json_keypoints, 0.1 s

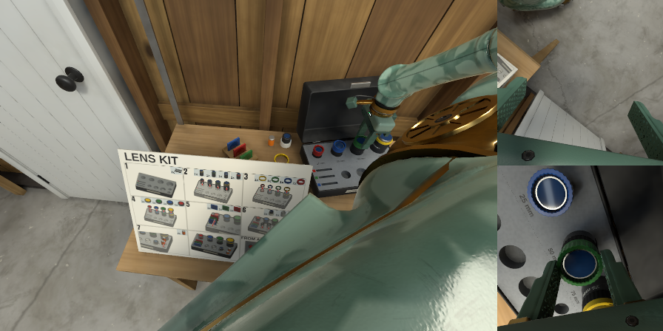R 207 -648 899, 0 0 -100, 73 -68 0, 44. L 362 268 1127, 0 1 -100, 30 95 0, 110. Base. Head -42 55. Camera 94 -48 1443, 43 -38 -82, -67 -74 0
{"right": {"points": [207.0, -647.5, 1019.4, 183.1, -626.1, 899.3, 230.3, -669.8, 899.4]}, "left": {"points": [362.6, 267.5, 1247.1, 381.4, 330.3, 1127.4, 342.7, 206.2, 1126.8]}, "base": [0.0, 0.0, 0.000], "head": [-0.734, 0.959]}

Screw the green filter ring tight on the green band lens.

{"right": {"points": [208.1, -647.0, 1018.0, 177.9, -619.8, 898.3, 236.1, -673.7, 897.6]}, "left": {"points": [363.2, 266.7, 1247.1, 382.0, 329.6, 1127.5, 343.3, 205.5, 1126.8]}, "head": [-0.732, 0.958]}
